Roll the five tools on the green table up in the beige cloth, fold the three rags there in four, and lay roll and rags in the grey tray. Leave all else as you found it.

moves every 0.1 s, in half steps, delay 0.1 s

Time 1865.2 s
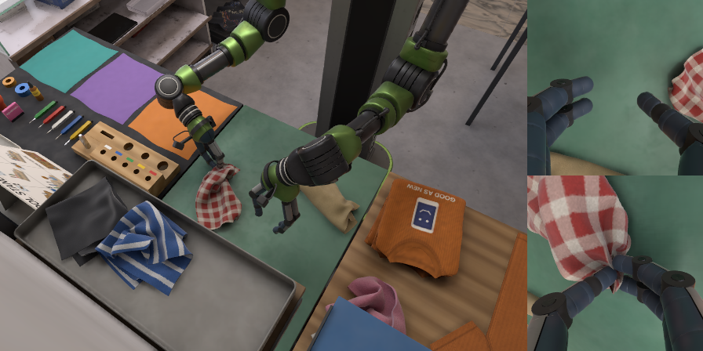C557 R462726405531589467436546562000t500493644i512506646m488509645e499669489 L498701347478594473421499561042t500530645i512471647m488471646e580662415

R528498549496494505500
R528500549496496505500
R521500536
hold
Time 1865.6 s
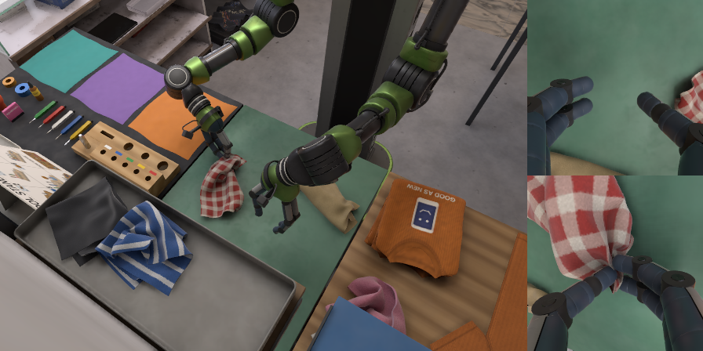C557 R466726413530589465433545559000t500493644i512506646m488509645e506669495 L498701347478594473421499561042t500530645i512471647m488471646e580662415

hold
hold
hold
hold
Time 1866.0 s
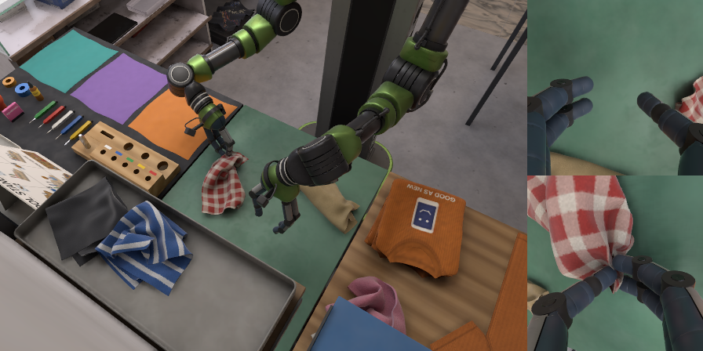C557 R466726414530589466433545559000t500493644i512506646m488509645e506669495 L498701347478594473421499561042t500530645i512471647m488471646e580662415

R504498501
R506496499t500504497i500498498m500498499
Rt500488500i500513500m500511500
R504496498t500477501i500523500m500520501
R505496496t500475502i500524501m500521501
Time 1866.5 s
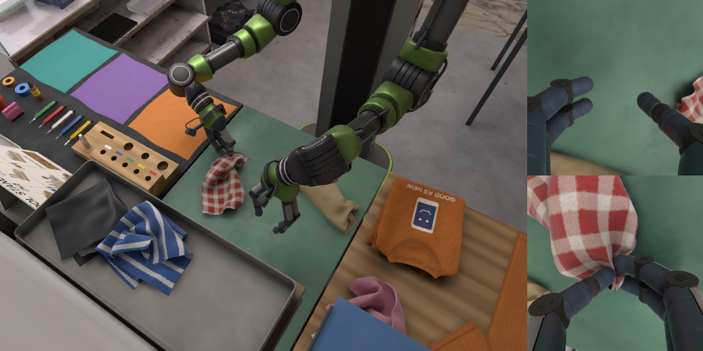C557 R467726414530589466433545559015t500484644i512515646m488517646e506669495 L498701347478594473421499561042t500530645i512471647m488471646e580662415

R505496496t500484501i500515501m500514501
R507496498t500494500m500506500
R506496499m500501500
hold
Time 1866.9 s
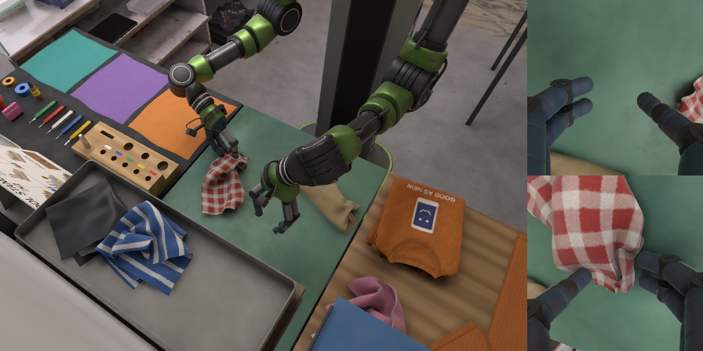C557 R468725413530589466433545559044t500469645i512530647m488530646e506670495 L498701347478594473421499561042t500530645i512471647m488471646e580662415

hold
hold
R492474511
R483450522
R479436527
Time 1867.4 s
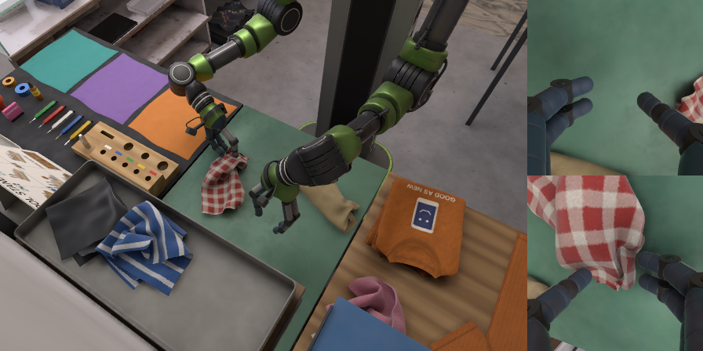C557 R466722414530589465433545559044t500469645i512530647m488530646e507670496 L498701347478594473421499561042t500530645i512471647m488471646e580662415

R483440522499498502500
R491450508500492507500
R495456496499488514500
R498462483500484520500
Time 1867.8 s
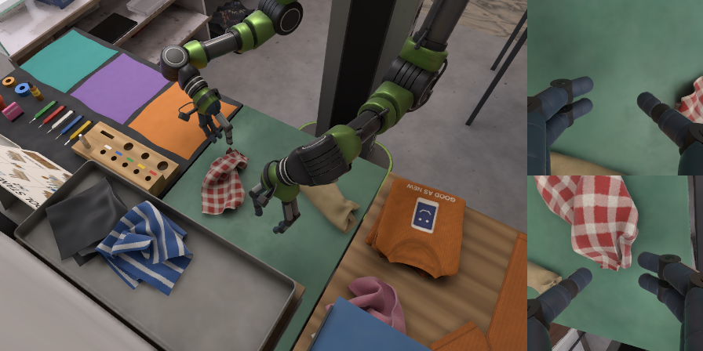C557 R464713417528590466431544557044t500469645i512530647m488530646e507670496 L498701347478594473421499561042t500530645i512471647m488471646e580662415

R498466473499482524500
R498468463499480524500
R497472458499482524500
R495474454500482523500
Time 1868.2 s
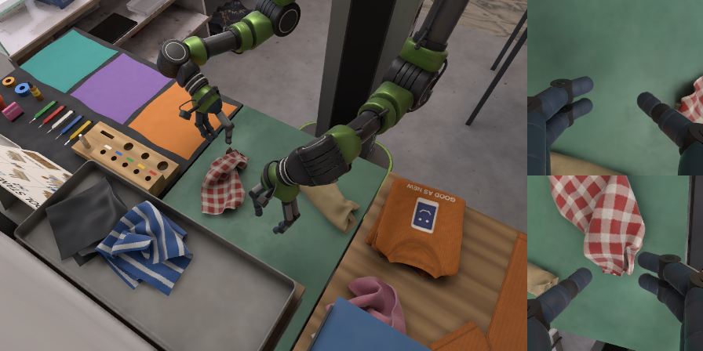C557 R463707411518593468418532548044t500469645i512530647m488530646e504669493 L498701347478594473421499561042t500530645i512471647m488471646e580662415

R496478452500482523500
R496480449499482524500
R499486449497482523500
R499488449499482522500
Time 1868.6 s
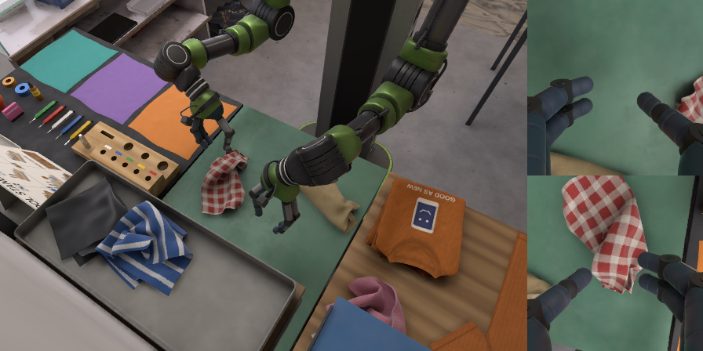C557 R462704402508595470410520539044t500469645i512530647m488530646e500669488 L498701347478594473421499561042t500530645i512471647m488471646e580662415

R501492448500482520500
R501492446501482521500
R502494444501484521500
R505494441501484521500
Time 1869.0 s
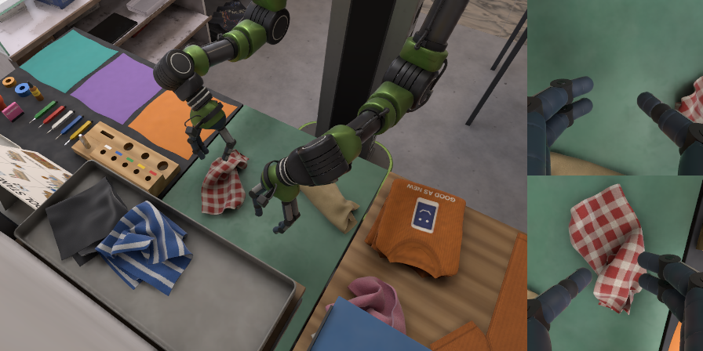C557 R462703393499596471405508529044t500469645i512530647m488530646e497668482 L498701347478594473421499561042t500530645i512471647m488471646e580662415

R507494438500484520500
R508494433500482520500
R508496436501484518500
R505496454500488513500
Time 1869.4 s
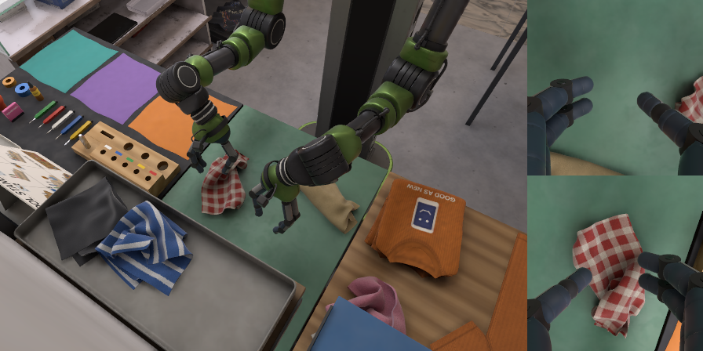C557 R462702381491595471402496519044t500469645i512530647m488530646e494666474 L498701347478594473421499561042t500530645i512471647m488471646e580662416

hold
hold
hold
R502498501500500500500
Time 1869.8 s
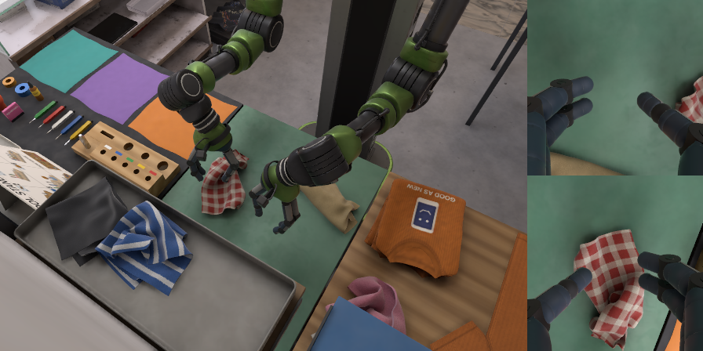C557 R462702378489595471402494516044t500469645i512530647m488530646e493665471 L498701347478594473421499561042t500530645i512471647m488471646e580662416

R500500500
R495512496506496499500
R489522494510492500500
R484532491513490500500
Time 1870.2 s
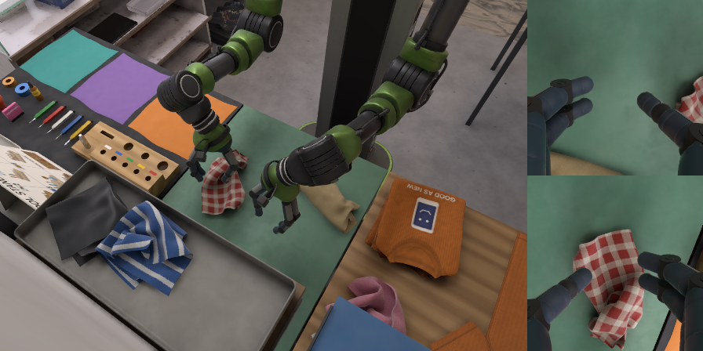C557 R462703378489595472401494515044t500469645i512530647m488530646e493665471 L498701347478594473421499561042t500530645i512471647m488471646e580662416

R484534491514490498500
R484534491514490498500
R486532492514490498500
R488534493516490499500
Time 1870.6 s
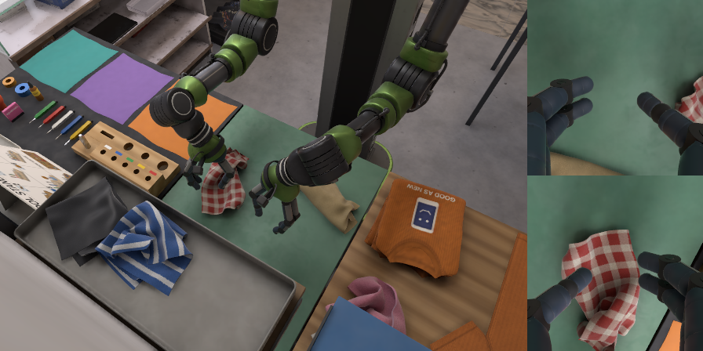C557 R459710376492598481401494508044t500469645i512530647m488530646e489662463 L498701347478594473421499561042t500530645i512471647m488471646e580662416

R490534493516490499500
R492532494513488500500
R494532495513490500500
R494532495512490497500
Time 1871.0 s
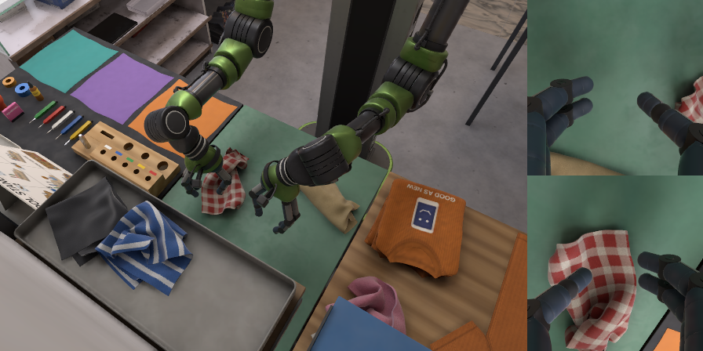C557 R457717375494599489400494501044t500469645i512530647m488530646e485658457 L498701347478594473421499561042t500530645i512471647m488471646e580662416

R495532494512492497500
R496532495511492496500
R495532496511492496500
R497532498509492494500
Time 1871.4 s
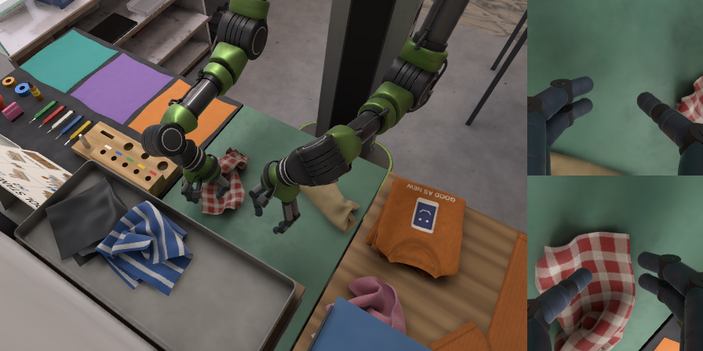C557 R456723374497600496400496495044t500469645i512530647m488530646e482654450 L498701347478594473421499561042t500530645i512471647m488471646e580662416

R498532499509492494500
R502534501
R502532501
R500524503
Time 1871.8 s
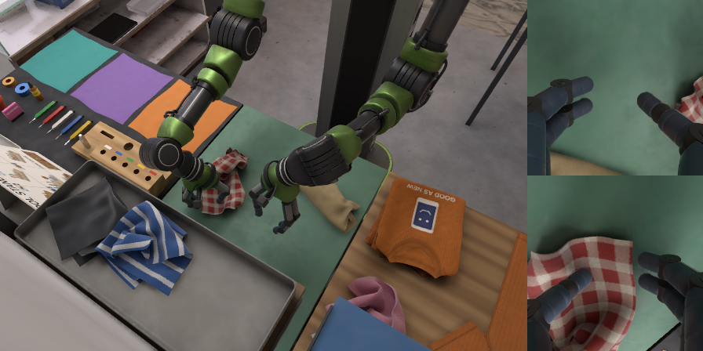C557 R456729373499600500400499492044t500469645i512530647m488530646e479649445 L498701347478594473421499561042t500530645i512471647m488471646e580662416

hold
hold
hold
hold
Rt500503501i500495500m500496500
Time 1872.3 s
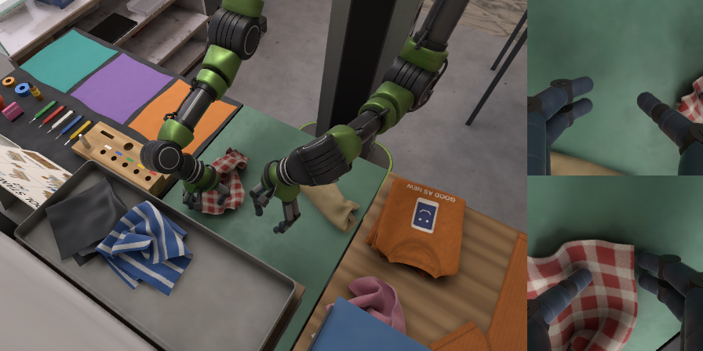C557 R456730373500600500400500492044t500469645i512529647m488530646e479649444 L498701347478594473421499561042t500530645i512471647m488471646e580662416

R503504502t500504501m500495500
Ri500495500
Rt500505500i500495500m500495500
R500506503t500505500i500495500m500495500
Rt500505500i500495500m500495500
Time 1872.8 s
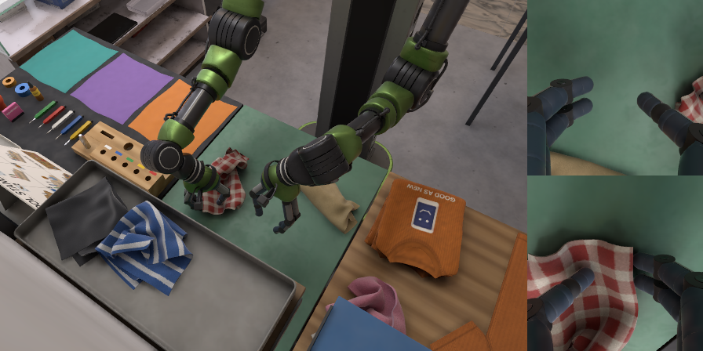C557 R456729373500600500400500492035t500472646i512524647m488524646e479649444 L498701347478594473421499561042t500530645i512471647m488471646e580662416

Rt500505500i500495500m500495500
Rt500505500i500495500m500495500
Rt500505500i500495500m500495500
Ri500495500m500495500
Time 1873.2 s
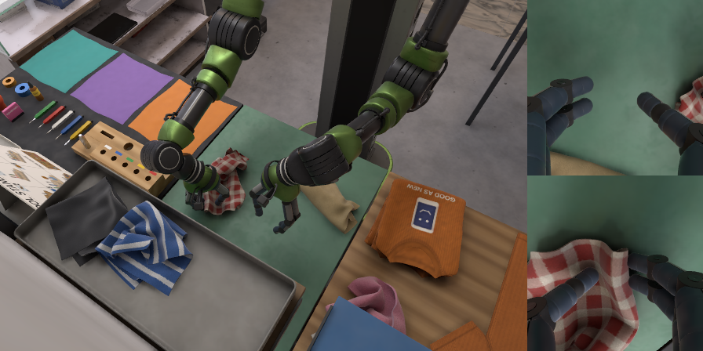C557 R456729373500600500400500492024t500477645i512518647m488519646e479649444 L498701347478594473421499561042t500530645i512471647m488471646e580662416

Rt500504500i500494500m500495500
Rt500504500i500494500m500495500
Ri500494500m500495500
Rt500503501i500494500m500495500
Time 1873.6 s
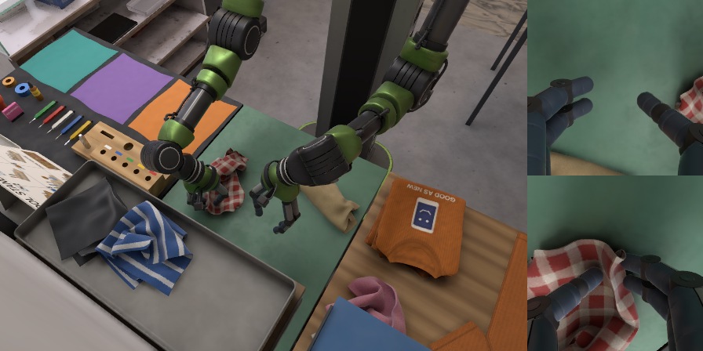C557 R456730373500600500400500492014t500481645i512512647m488513647e479649444 L498701347478594473421499561042t500530645i512471647m488471646e580662416

Rt500503501i500494500m500495500
Rt500503501i500494500m500495500
Rt500504501i500494500m500495500
Rt500504500i500494499m500495500
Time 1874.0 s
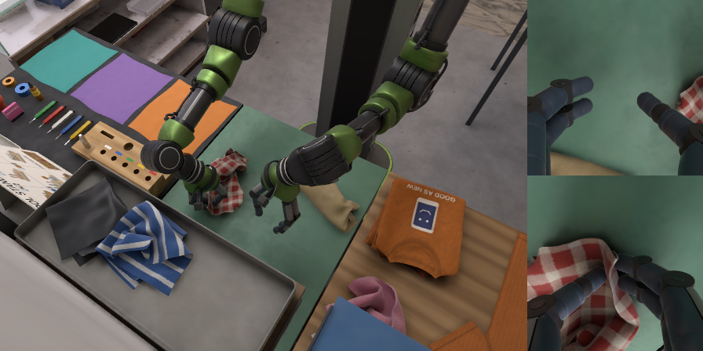C557 R456729373500600500400500492005t500485645i512505647m488508647e479649444 L498701347478594473421499561042t500530645i512471647m488471646e580662416

Rt500504500m500495500
Rt500499500m500494500
Rt500504499i500496498m500497498
Rt500510496i500491496m500493496
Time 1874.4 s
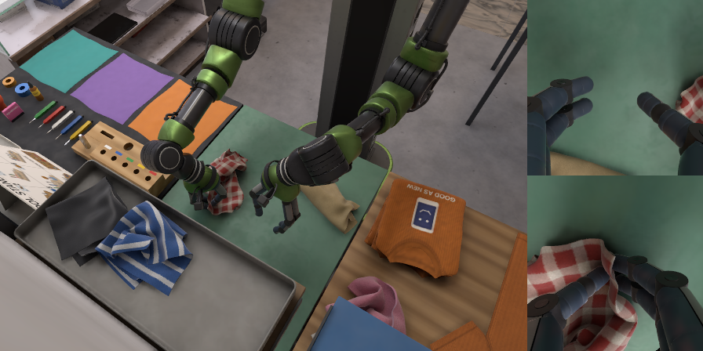C557 R456729373500600500400500492001t500485646i512503647m488504648e479649444 L498701347478594473421499561042t500530645i512471647m488471646e580662416

Rt500516494i500487494m500489494
Rt500516493
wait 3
R502506504
hold
hold
R504504505
hold
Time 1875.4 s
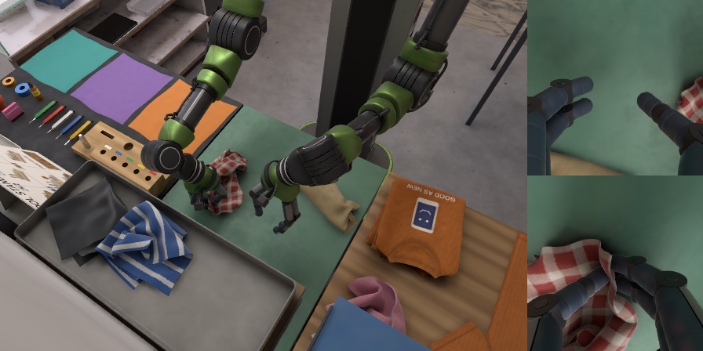C557 R456730373499600500400499492000t500487645i512502647m488504647e479649445 L498701347478594473421499561042t500530645i512471647m488471646e580662416

R505506504
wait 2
R505504504
hold
R506504505
hold
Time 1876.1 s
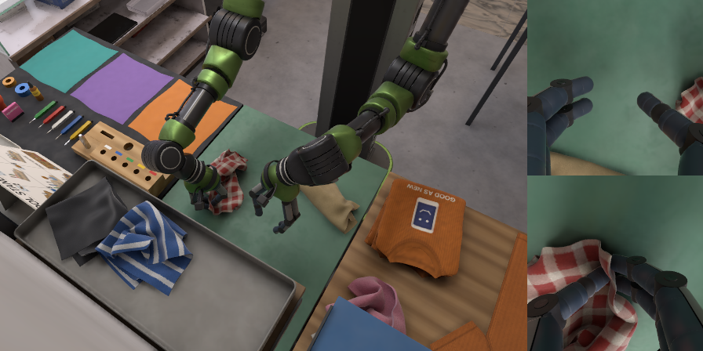C557 R456730373499600500400499492000t500487645i512502647m488504647e479649445 L498701347478594473421499561042t500530645i512471647m488471646e580662416

hold
R506504505
hold
hold
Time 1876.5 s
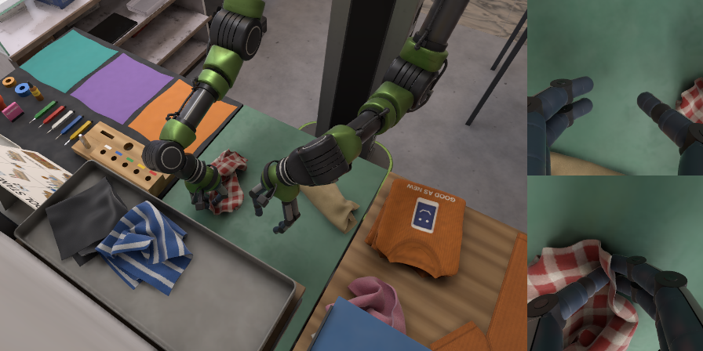C557 R457730373499600500400499492000t500487645i512502647m488504647e480650445 L498701347478594473421499561042t500530645i512471647m488471646e580662416

hold
R502488507500502500500 L511498498499498502500
R502470511502506501500 L522496497
R500452513500508503500 L531494496498496503500
R500442513499508502500 L532492497
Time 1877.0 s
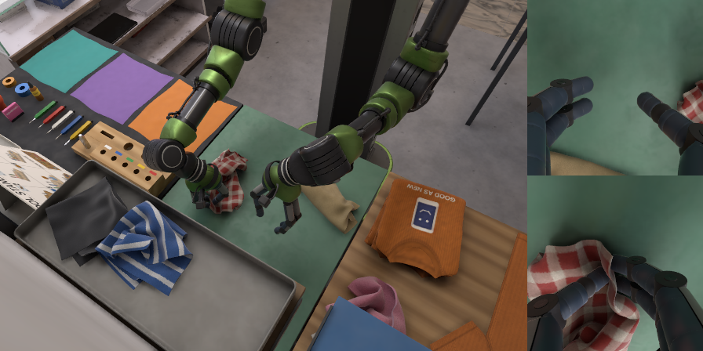C557 R457727374499600500400499494000t500487645i512502647m488504647e481652448 L500701346478594472421499561042t500530645i512471647m488471646e582663417

R503442512500508500500 L532492497498496503500
R504440511500508500500 L531494496498496503500
R504440511496510502500i500488494 L528496496498498506500
R506438512492514504500 L528496496500498507500
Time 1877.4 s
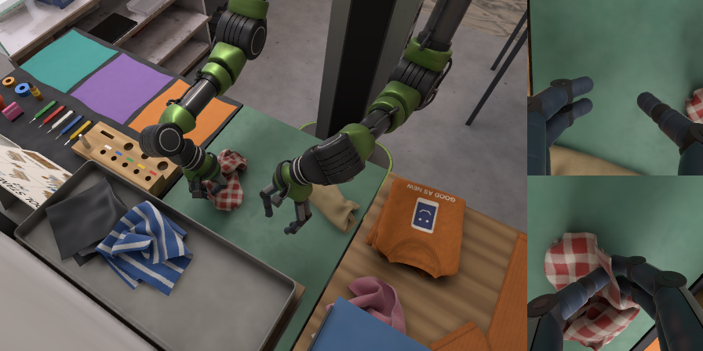C557 R457717376498600500400498498000t500487645i512502647m488504647e483655452 L505699346477593471419498559042t500530645i512471647m488471646e586665419

R509436514489516504500 L530496497500498507500
R511432516488518503500 L530496500500498507500
R512430517486518505500 L528496499500498510500
R514430515486518505500 L527498498500498510500
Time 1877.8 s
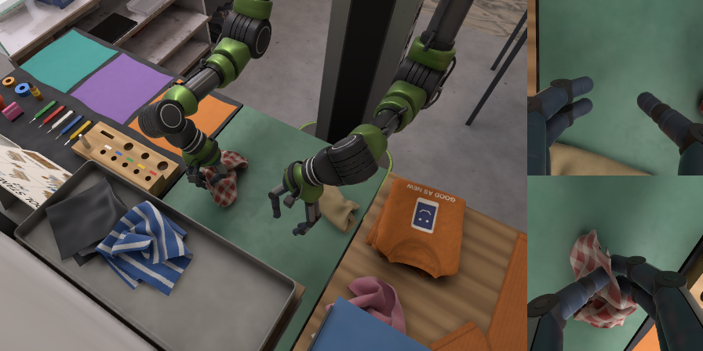C557 R458706378496600493400496508000t500487645i512502647m488504647e486659459 L510699345473591470419495558042t500530645i512471647m488471646e589666421

R512430514488516506500 L527498498500498510500
R512428511488516503500 L525496497500500510500
R510428510488516503500 L524496498500500510500
R510428507488518503500m500488494 L522498497501500508500
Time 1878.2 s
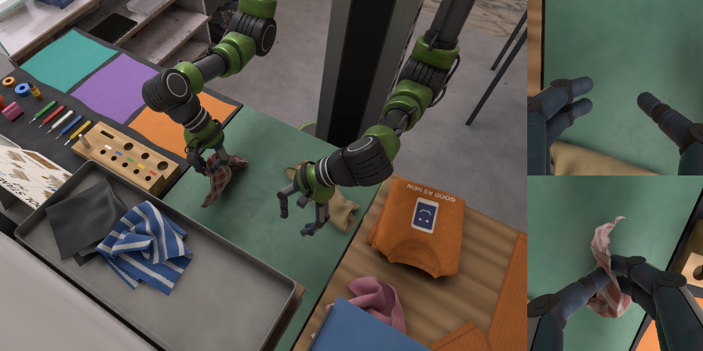C557 R460693380492599486402494519000t500487645i512502647m488504647e489662464 L514698344467590470419490558042t500530645i512471647m488471646e592667423

R508428503488516503500 L521496496500500507500
R508428499488514503500 L521496496501502508500
R509428494488512503500 L519496494501502508500
R510428493488512503500t500514494 L519498494501504508500
